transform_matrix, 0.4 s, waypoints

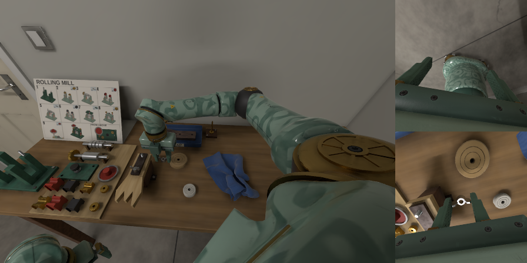R 471 -225 914, 0 0 -100, -80 -60 0, 37. L 391 128 779, 0 0 -100, 0 -100 0, 110. Base. Head -46 42. Camera 127 -60 1373, 52 -53 -67, -72 -70 0
right matrix: 0.605 -0.796 0.001 0.471 -0.796 -0.605 -0.002 -0.225 0.002 0.000 -1.000 0.914; gripper: 0.037
left matrix: 1.000 0.000 -0.001 0.391 0.000 -1.000 0.001 0.128 -0.001 -0.001 -1.000 0.779; gripper: 0.110
base: 0.000 0.000 0.000
head: -0.801 0.731

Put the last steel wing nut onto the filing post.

right matrix: 0.637 -0.771 -0.007 0.525 -0.771 -0.637 -0.006 -0.185 0.000 0.009 -1.000 0.961; gripper: 0.027
left matrix: 1.000 0.000 -0.001 0.391 0.000 -1.000 0.000 0.128 -0.001 0.000 -1.000 0.779
